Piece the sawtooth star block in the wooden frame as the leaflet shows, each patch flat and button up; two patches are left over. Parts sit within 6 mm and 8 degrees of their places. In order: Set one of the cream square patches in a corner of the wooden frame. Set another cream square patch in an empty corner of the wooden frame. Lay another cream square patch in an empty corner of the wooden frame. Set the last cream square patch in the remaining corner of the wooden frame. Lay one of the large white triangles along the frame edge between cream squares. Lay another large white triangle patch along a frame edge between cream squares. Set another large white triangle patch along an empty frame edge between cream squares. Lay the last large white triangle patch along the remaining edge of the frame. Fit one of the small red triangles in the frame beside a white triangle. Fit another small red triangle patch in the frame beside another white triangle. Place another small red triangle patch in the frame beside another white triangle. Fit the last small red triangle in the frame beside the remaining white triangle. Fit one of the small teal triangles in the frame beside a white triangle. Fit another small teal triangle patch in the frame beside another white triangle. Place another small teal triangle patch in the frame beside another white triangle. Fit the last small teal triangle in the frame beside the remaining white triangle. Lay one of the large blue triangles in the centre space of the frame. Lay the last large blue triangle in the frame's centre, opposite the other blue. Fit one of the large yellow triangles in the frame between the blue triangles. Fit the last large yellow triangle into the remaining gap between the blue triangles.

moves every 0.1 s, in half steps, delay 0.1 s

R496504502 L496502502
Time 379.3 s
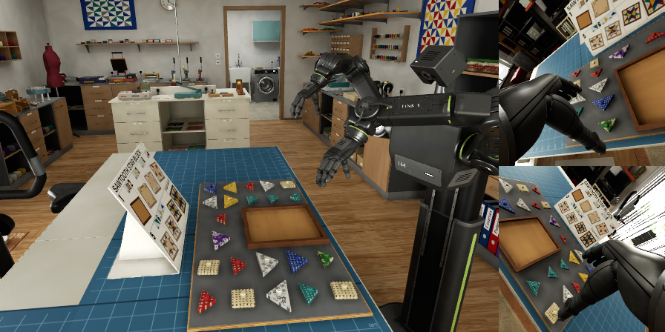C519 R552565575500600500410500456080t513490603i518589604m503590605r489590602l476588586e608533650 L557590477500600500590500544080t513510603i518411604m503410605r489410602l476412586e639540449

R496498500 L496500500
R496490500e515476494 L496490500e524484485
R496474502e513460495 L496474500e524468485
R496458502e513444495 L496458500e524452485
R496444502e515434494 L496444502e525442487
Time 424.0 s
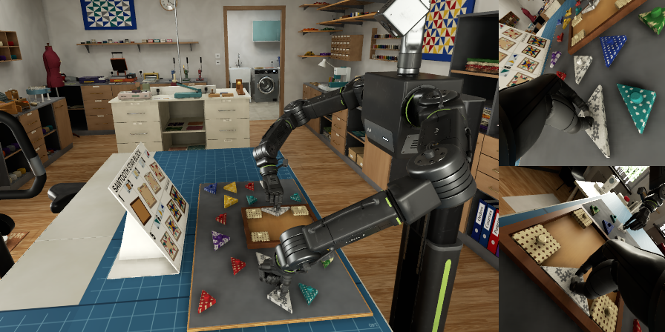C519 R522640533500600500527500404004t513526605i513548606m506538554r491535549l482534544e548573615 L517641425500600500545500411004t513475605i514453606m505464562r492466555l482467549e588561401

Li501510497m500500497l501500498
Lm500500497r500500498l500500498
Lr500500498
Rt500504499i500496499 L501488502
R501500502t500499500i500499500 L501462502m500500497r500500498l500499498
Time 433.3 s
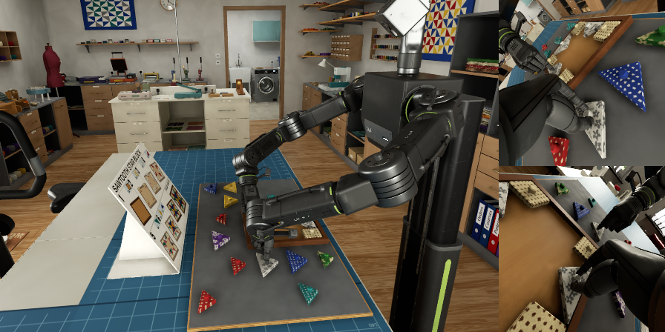C519 R502640509499600499519500402003t513528605i513550606m506537555r492535548l482535543e541581589 L510641458500600500494500400004t512475605i513452606m505464562r491466555l482467550e570567415

Lt501492498i502511497m500500497
Ri501493498 Li502511496m500500497r500500498l500500498
Rt500503499i500497499 L503484501r500500498
R501500502t500499500i500501500 L503458501
R501498502 L502440504498494501500i501509497m500500497r500500498l501499498
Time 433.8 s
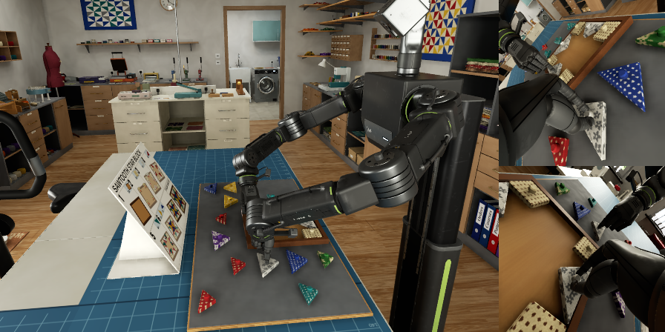C519 R502640509499600500519500402004t513527605i513551606m506537555r492535548l482535543e541581589 L511639458500600500494500400004t513476605i514454606m505464557r492467551l482467546e570566414

R503496501t500498500i500502500 L505440509498490501500
R503488501t500498500i500502500 L509454518500478500500
R504478503t500496500i499504500 L514472527500468500500m500499499r500499499l500499499
R502468512t500491500i499509500m500499503r500500502l500500502 L518486534500458500500
R500464530500502500500t500489500i500512500m500499504r500499505l501498504 L519494537501452502500
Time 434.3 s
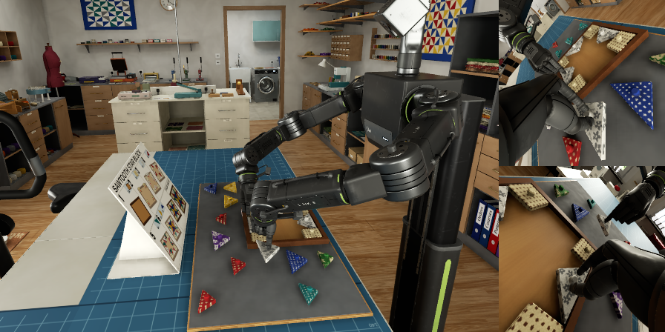C519 R502637509499600500519500402011t513522605i512556606m506537555r492535548l482535544e540580590 L512630461500600499510499400005t513476605i513453606m505463554r492466550l482465544e574561409

R497468560m499500504l500499503 L521496541501450502500
R497478594m499500505 L521496541501448502500r500499499
R496486622500502500500r500500502l500500501 L522496543503448501500
R497490637500504500500l500500501 L522498543503448501500
R495492642r500500502l501499503 L522498543503448501500
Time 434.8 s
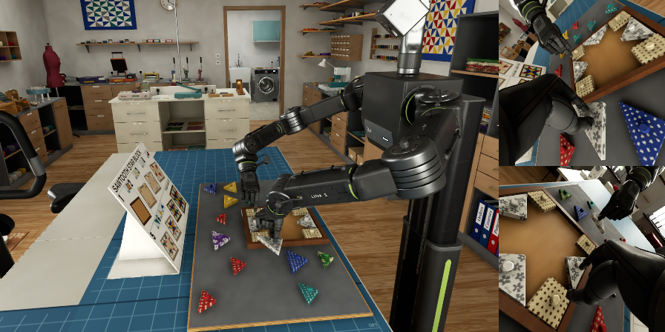C519 R501632524499600500517500402024t512514605i513565606m505537561r492534553l482534547e542578600 L515630467500600499540499408005t513475605i513453606m505463554r492465549l482465544e578558406

R496494644500504500500r500500502 L521500541502448499500
R496496644 L521500541503448501500
R496498644501504497500 L521500541503448501500
R496502644 L520500539501448502500
R493504643502504499500 L520502539501448502500
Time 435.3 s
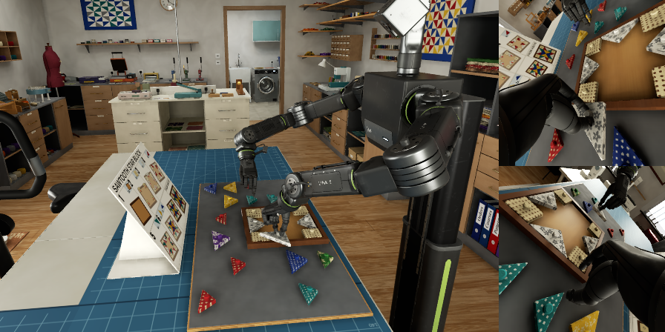C519 R500631553499600499515499401025t512513605i513565606m505537562r492534555l482533550e551576618 L519630476500600499569499428005t513475605i513454606m505463554r492465549l482465544e579557406

R493510643 L518502538501448502500
R495518642502504499500 L518502538501448502500
R496524640 L518502538501446502500
R496528635502504499500 L518504538501446502500
R497528612 L518506538501448502500
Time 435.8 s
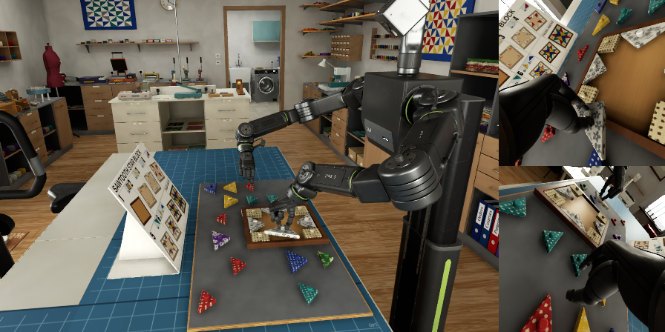C519 R498634584500600500512500401025t512513605i513565606m505537562r492534555l482533550e560573629 L523630484500600499592500460005t513475605i513454606m505463554r492465549l482465544e577567409

R498528582 L518508535501450502500
R501522549 L516514530501458502500
R501516524 L514520522501470502500
L509520513501482502500
hold
